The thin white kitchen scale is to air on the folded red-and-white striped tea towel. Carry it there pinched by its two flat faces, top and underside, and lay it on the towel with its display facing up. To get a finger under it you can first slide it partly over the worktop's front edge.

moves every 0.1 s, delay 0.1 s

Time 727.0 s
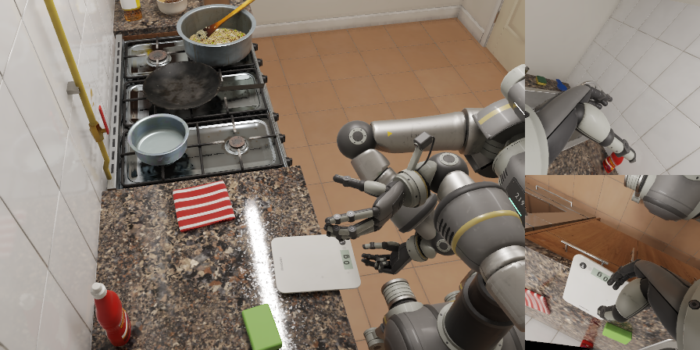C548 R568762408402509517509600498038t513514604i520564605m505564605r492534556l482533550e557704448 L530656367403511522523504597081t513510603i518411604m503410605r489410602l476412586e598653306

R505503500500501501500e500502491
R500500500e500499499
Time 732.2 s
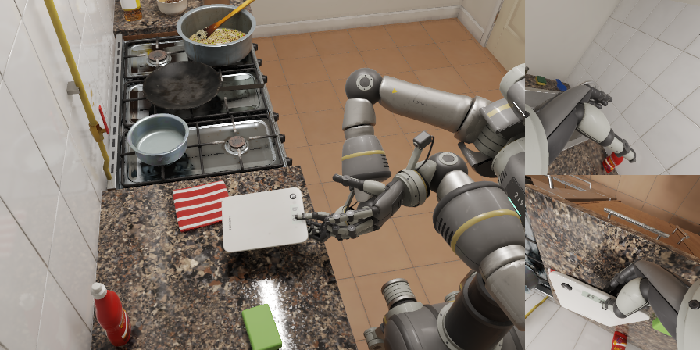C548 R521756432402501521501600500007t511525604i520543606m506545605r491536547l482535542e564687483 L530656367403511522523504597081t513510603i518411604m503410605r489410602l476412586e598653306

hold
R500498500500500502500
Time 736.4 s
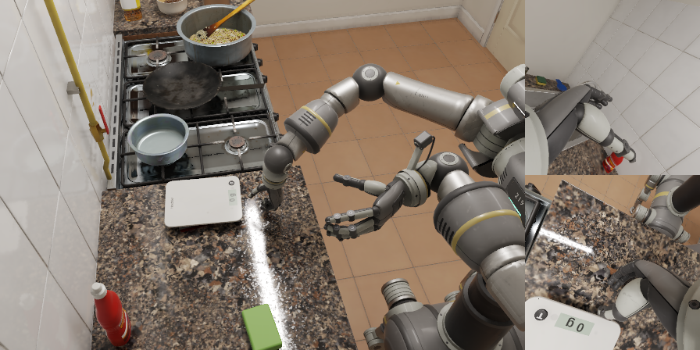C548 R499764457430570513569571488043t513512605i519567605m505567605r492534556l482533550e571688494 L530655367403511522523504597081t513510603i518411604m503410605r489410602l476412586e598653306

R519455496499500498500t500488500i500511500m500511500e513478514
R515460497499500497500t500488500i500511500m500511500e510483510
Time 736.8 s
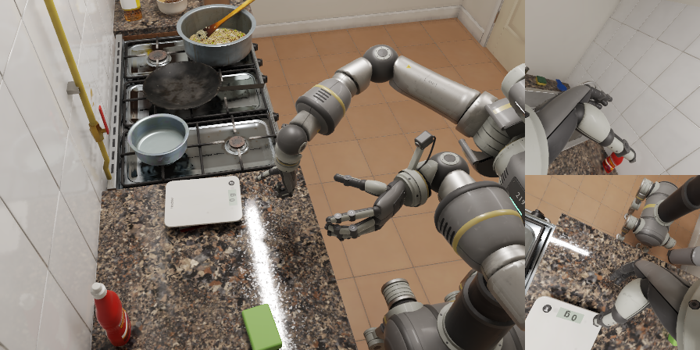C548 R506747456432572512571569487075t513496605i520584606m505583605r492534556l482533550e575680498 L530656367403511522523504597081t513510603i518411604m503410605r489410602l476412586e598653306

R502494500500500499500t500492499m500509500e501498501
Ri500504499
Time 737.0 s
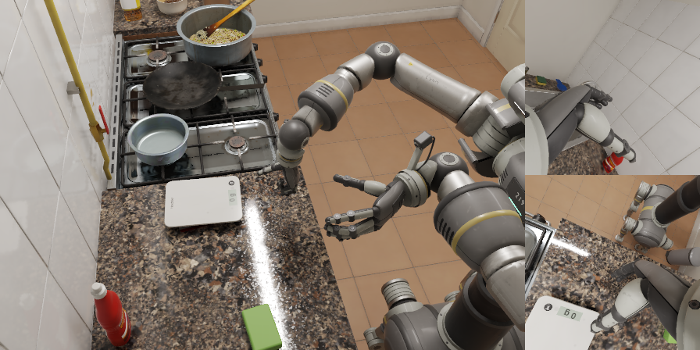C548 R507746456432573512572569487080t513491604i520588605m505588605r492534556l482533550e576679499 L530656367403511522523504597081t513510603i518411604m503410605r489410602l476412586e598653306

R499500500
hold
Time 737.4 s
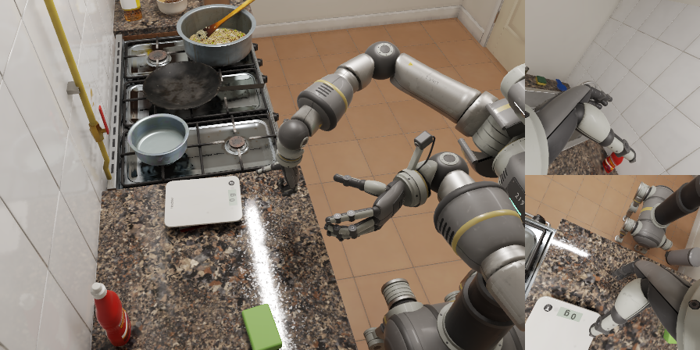C548 R507746456433573512572569487080t513490603i520589604m505590605r492534556l482533550e576679499 L530655367403511522523504597081t513510603i518411604m503410605r489410602l476412586e598653306

R500500500
hold
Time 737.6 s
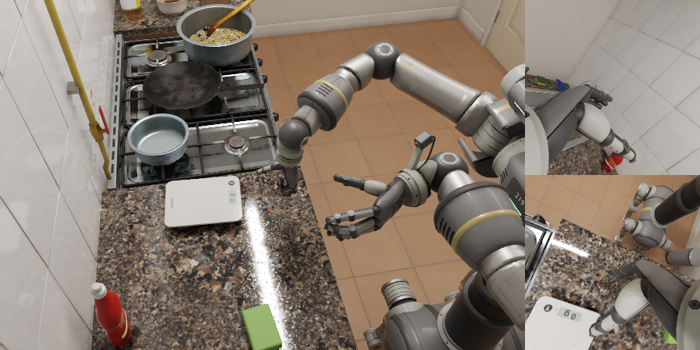C548 R507746456433573512572569487080t513490603i520589604m505590605r492534556l482533550e576679499 L530655367403511522523504597081t513510603i518411604m503410605r489410602l476412586e598653306

hold
hold
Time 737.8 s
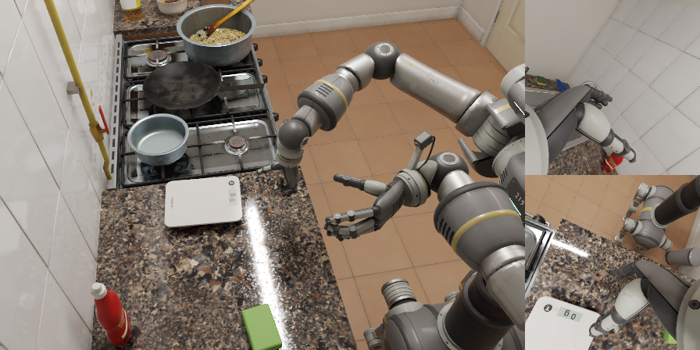C548 R507746456433573512572569487080t513490603i520589604m505590605r492534556l482533550e576679499 L530655367403511522523504597081t513510603i518411604m503410605r489410602l476412586e598653306

hold
hold
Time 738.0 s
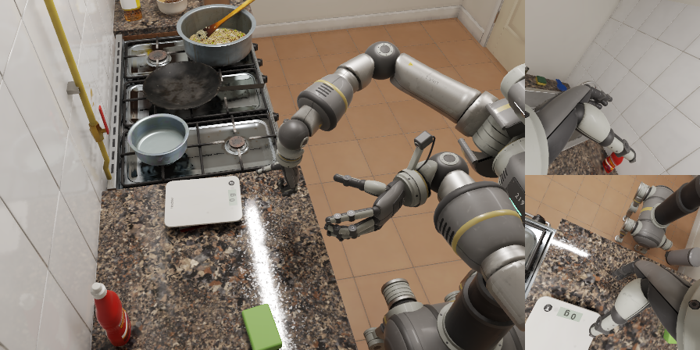C548 R507746456433573512572569487080t513490603i520589604m505590605r492534556l482533550e576679499 L530655367403511522523504597081t513510603i518411604m503410605r489410602l476412586e598653306

done
